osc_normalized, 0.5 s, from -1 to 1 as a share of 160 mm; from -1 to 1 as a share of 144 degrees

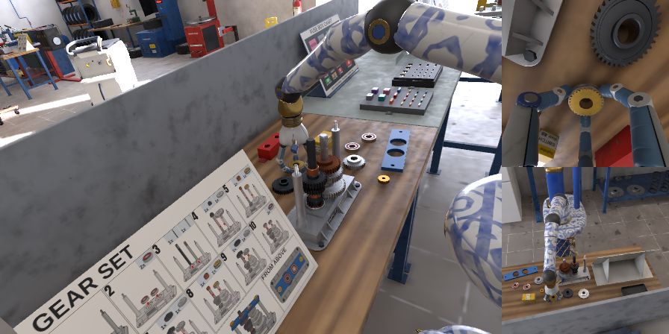R 650 -158 15, 0 -1 -100, 100 2 0, 49, tips 0 -31 146, 28 17 146, -29 17 147. Base. Camera 231 540 555, 55 -63 -54, -81 -56 -17

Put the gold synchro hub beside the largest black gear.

[-0.032, 0.021, 0.297, 0.001, 0.001, 0.014, 0.12, 0.000, -0.076, 0.006, 0.075, 0.037, 0.010, -0.074, 0.042, 0.010, 0.000, 0.000, 0.000]
